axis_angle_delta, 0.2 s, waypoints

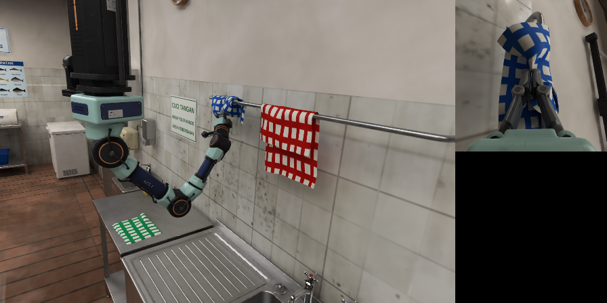R -78 -570 796, 49 -75 45, 22 60 77, 2. Base. Camera -879 546 985, 55 -79 -27, -82 -58 4

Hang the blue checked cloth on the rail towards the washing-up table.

position: 0.0 0.0 0.0; rotation: -0.96 0.27 0.09 0.1; gripper: 0.0
base: 0.0 0.0 0.0
